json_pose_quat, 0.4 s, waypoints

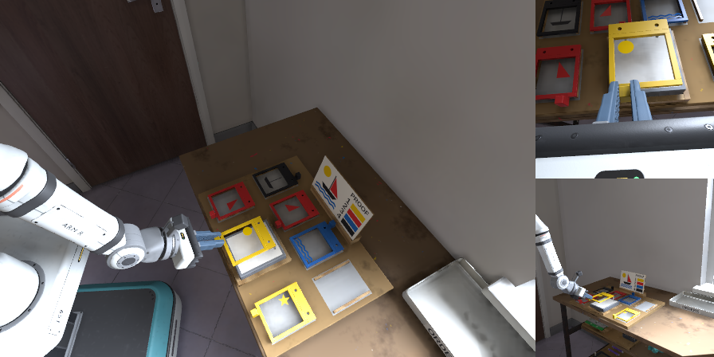R 542 105 864, 71 31 -63, 40 -92 0, 13. Base. Camera 657 -212 1548, 3 59 -81, 100 -5 0
{"arm": {"position": [0.542, 0.105, 0.864], "rotation": [0.088, -0.883, -0.184, -0.422], "gripper": 0.013}, "base": [0.000, 0.000, 0.000]}

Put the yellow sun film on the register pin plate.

{"arm": {"position": [0.558, 0.102, 0.870], "rotation": [0.090, -0.884, -0.187, -0.419], "gripper": 0.000}}
